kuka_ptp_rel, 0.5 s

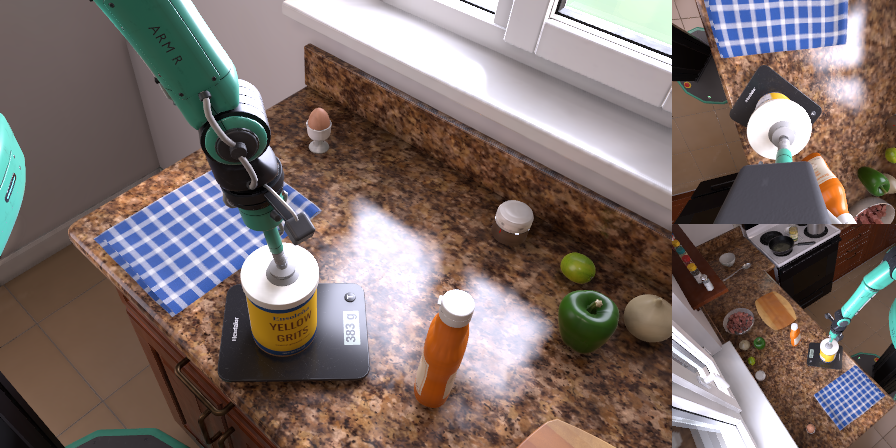R joints -17 23 25 109 6 13 -118, 441 125 150, 14 7 -99, 75 64 15, 40. Torso joints 947. Camera 477 -347 769, 4 67 -74, 100 -4 2

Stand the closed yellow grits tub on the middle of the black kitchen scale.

PTP_REL {A1 0.05, A2 -11.75, A3 -4.46, A4 6.02, A5 -2.29, A6 10.18, A7 2.37}
